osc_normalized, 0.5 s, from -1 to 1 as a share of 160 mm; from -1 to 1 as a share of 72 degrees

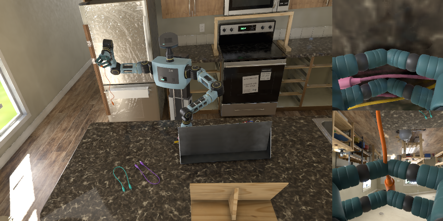R 479 -365 485, 79 22 -58, -26 96 0, 0, tips 19 -4 108, 19 5 108, -19 4 105, -19 -6 105. L 468 301 -8, -4 -2 -100, -45 89 0, 0, tips 19 5 108, 19 -6 108, -19 -6 108, -19 5 108. Base. Camera 1768 863 1146, -74 -41 -54, -43 90 -8

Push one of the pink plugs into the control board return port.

[0.000, 0.000, 0.000, 0.000, 0.000, 0.000, 0.99, 0.000, 0.000, 0.000, 0.000, 0.000, 0.000, 0.000, 0.000, 0.000, 0.000, 0.000, 0.000, -0.158, -0.128, 0.022, 0.000, 0.000, 0.000, 1.00, 0.000, -0.037, -0.030, 0.000, 0.046, -0.051, 0.000, 0.043, -0.053, 0.000, -0.042, -0.052, 0.000, 0.000, 0.000]
